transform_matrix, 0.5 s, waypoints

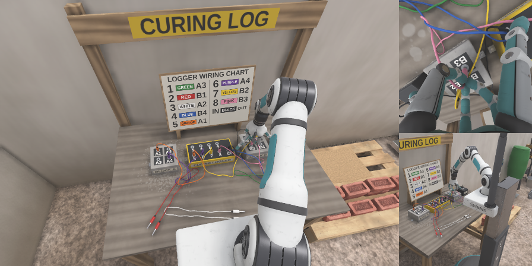R 618 -244 124, 0 0 -100, 100 6 0, 1, tips 0 -9 134, 108 -35 134, 4 5 134, -6 8 134, -108 -35 133. Base. Camera 19 172 976, 63 -11 -76, -18 -98 0
matrix: -0.065 0.998 -0.001 0.618 0.998 0.065 -0.001 -0.244 -0.001 -0.001 -1.000 0.124; gripper: 0.001; thumb: 0.000 -0.009 0.134; index: 0.108 -0.035 0.134; middle: 0.004 0.005 0.134; ring: -0.006 0.008 0.134; little: -0.108 -0.035 0.133
base: 0.000 0.000 0.000

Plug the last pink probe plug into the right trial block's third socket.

matrix: -0.065 0.998 -0.001 0.618 0.998 0.065 -0.001 -0.243 -0.001 -0.001 -1.000 0.112; gripper: 0.000; thumb: 0.000 0.007 0.120; index: 0.098 -0.031 0.140; middle: -0.005 -0.007 0.120; ring: 0.004 -0.006 0.121; little: -0.101 -0.033 0.139
